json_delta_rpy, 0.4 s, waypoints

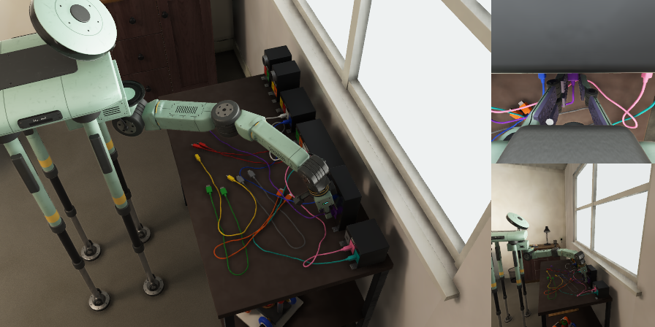R 741 -520 73, 27 0 -96, -5 -100 -2, 19. Base. Camera 219 -1357 1483, 19 61 -77, 95 -32 -3

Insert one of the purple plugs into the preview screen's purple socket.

{"arm": {"position": {"x": 20.6, "y": -2.6, "z": -3.9}, "rotation": {"roll": 1.5, "pitch": -0.6, "yaw": 1.1}, "grip": 0.00}}
